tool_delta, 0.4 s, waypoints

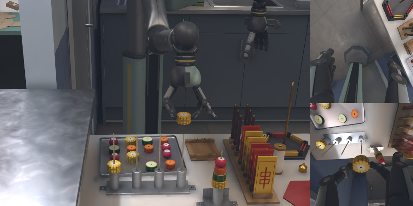R 100 596 1265, 1 98 -22, 100 0 7, 38, tips 0 -30 145, 23 84 143, 0 26 146, -23 85 143. L 415 575 1839, 0 100 0, -57 0 -82, 126, tips 0 76 145, 23 -74 147, 0 -74 147, -23 -74 147. Base. Camera 855, 1 41 91, 100 -2 0

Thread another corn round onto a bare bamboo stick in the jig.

R499502500500500500486t500509498i500505496m500488496r500505496 L500500500500500500500 B500500500
